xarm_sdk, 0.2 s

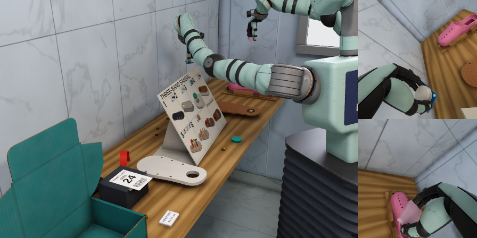R 683 -63 358, 0 0 -100, 97 -24 0, 41, tips 13 11 105, 20 64 105, 6 64 105. L 711 265 285, 0 0 -100, -86 52 0, 29, tips 14 -18 105, 20 -59 105, 6 -60 105. Base. Camera -774 986 695, 84 -37 -40, -41 -91 -2
right.set_servo_cartesian([682.8, -63.0, 357.8, -179.9, -0.1, 76.2])
right.set_gripper_position(433)
right.move_thumb(12.8, 10.5, 104.6)
right.move_index(20.0, 64.4, 105.4)
right.move_middle(5.7, 64.0, 105.3)
left.set_servo_cartesian([710.9, 265.2, 285.2, -179.9, -0.1, -121.0])
left.set_gripper_position(303)
left.move_thumb(13.5, -18.2, 104.9)
left.move_index(20.5, -59.1, 105.2)
left.move_middle(5.8, -60.1, 105.4)
base.move(0.0, 0.0, 0.0)

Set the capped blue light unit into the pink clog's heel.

right.set_servo_cartesian([682.4, -62.9, 358.2, -180.0, 0.0, 76.2])
right.set_gripper_position(280)
right.move_thumb(13.3, 20.6, 103.5)
right.move_index(19.1, 60.8, 105.1)
right.move_middle(5.2, 58.1, 104.0)
left.set_servo_cartesian([710.7, 265.6, 285.3, -179.9, -0.1, -121.0])
left.set_gripper_position(146)
left.move_thumb(13.8, -26.3, 103.0)
left.move_index(20.0, -55.8, 104.5)
left.move_middle(5.7, -55.8, 104.2)
base.move(27.5, -56.3, 0.1)
